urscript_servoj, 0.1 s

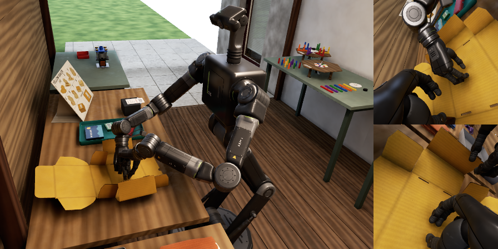R joints 42 15 -51 70 67 -64 -48, 482 -10 817, 0 0 -100, 17 99 0, 19, tips 15 30 124, 24 63 125, 6 65 125, -10 41 65, -21 39 58. L joints 38 35 -43 99 62 -61 -37, 496 109 928, 27 -1 -96, -29 95 -9, 31, tips 14 -24 124, 24 -70 125, 7 -71 125, -10 -40 62, -22 -39 56. Torso joints 373. Base. Camera 656 1136 1728, -33 -81 -48, -94 35 5
servoj([0.7332, 0.2623, -0.8901, 1.2261, 1.1631, -1.1194, -0.8412]) # right
rq_move(203) # right
set_thumb([0.015, 0.030, 0.124]) # right
set_index([0.024, 0.063, 0.125]) # right
set_middle([0.006, 0.065, 0.125]) # right
set_ring([-0.010, 0.041, 0.065]) # right
set_little([-0.021, 0.039, 0.058]) # right
servoj([0.6711, 0.6082, -0.7452, 1.7292, 1.0876, -1.0716, -0.6544]) # left
rq_move(172) # left
set_thumb([0.014, -0.024, 0.124]) # left
set_index([0.024, -0.070, 0.125]) # left
set_middle([0.007, -0.071, 0.125]) # left
set_ring([-0.010, -0.040, 0.062]) # left
set_little([-0.022, -0.039, 0.056]) # left
set_torso([0.373])
set_base([0.000, 0.000, 0.0000])

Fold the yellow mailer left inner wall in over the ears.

servoj([0.7209, 0.2603, -0.8918, 1.2075, 1.1647, -1.1049, -0.8613]) # right
rq_move(195) # right
set_thumb([0.016, 0.028, 0.124]) # right
set_index([0.023, 0.065, 0.125]) # right
set_middle([0.006, 0.066, 0.125]) # right
servoj([0.5829, 0.6790, -0.7324, 1.9199, 1.0276, -1.0910, -0.5044]) # left
rq_move(166) # left
set_thumb([0.014, -0.023, 0.124]) # left
set_index([0.024, -0.071, 0.125]) # left
set_middle([0.007, -0.072, 0.125]) # left
set_ring([-0.010, -0.040, 0.063]) # left
set_little([-0.022, -0.039, 0.057]) # left
set_base([0.000, 0.000, -0.0001])
